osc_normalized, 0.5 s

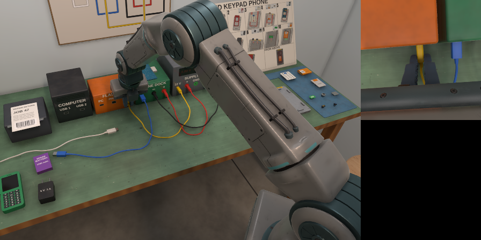R 658 -349 48, 24 -22 -94, -68 -73 0, 10. Base. Camera 216 328 718, 25 -69 -68, -92 -39 5

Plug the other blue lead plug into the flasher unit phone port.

[-0.012, 0.009, 0.062, -0.001, 0.012, 0.055, 0.58, 0.000, 0.000, 0.000]
